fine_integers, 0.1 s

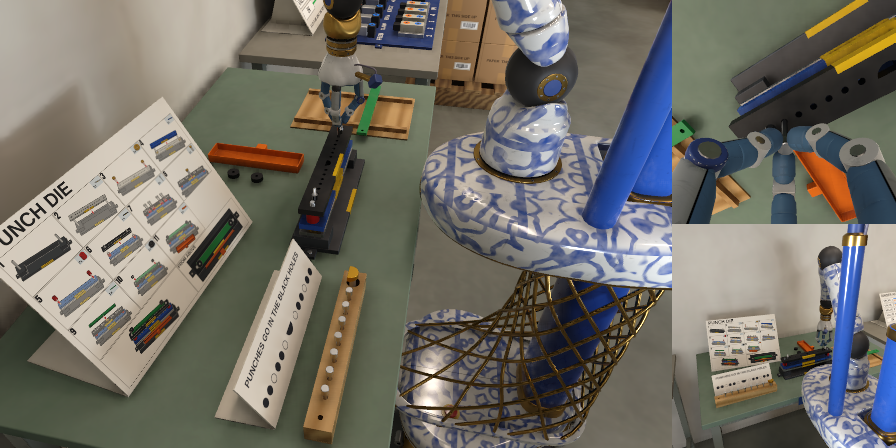R 420 -107 968, 2 1 -100, 87 49 2, 6, tips 0 -10 146, 10 6 146, -11 6 146. Base. Camera 233 854 1530, 15 -73 -66, -98 -20 0
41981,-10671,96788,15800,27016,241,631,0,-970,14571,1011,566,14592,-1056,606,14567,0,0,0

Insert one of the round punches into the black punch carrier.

41990,-10667,94664,15788,27023,230,0,0,-3,14011,-352,-175,13763,303,-136,13745,-1,23,-1
